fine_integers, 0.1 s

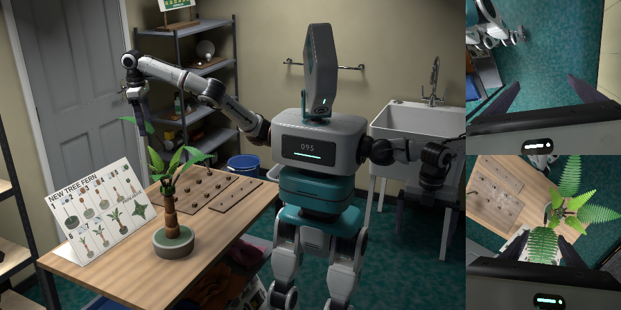R 356 -557 488, -4 5 -100, 91 42 -2, 78. L 308 429 287, 0 0 -100, 0 100 0, 128. Base. Camera 1530 530 1069, -78 -47 -41, -50 86 -4
35553,-55745,48783,-16503,-25954,-332,7757,30819,42928,28735,-16,31410,-7,12800,0,0,0

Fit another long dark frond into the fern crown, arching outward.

40211,-54132,49784,-15873,-26477,-351,6778,30829,42916,28768,-26,31411,1,12800,-1,0,0
